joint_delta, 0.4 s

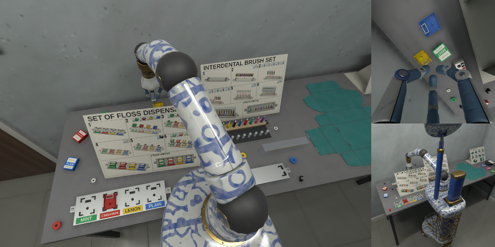R joints -20 56 -4 65 4 59 -103, 625 185 122, 0 0 -100, -48 88 0, 14, tips 0 -16 147, 13 8 146, -13 7 146. Torso joints 569. Base. Head -10 57. Camera 9 139 800, 54 -10 -83, -17 -98 0

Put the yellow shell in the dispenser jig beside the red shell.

R553602561415441476254499i500500500m501500500 B500500500
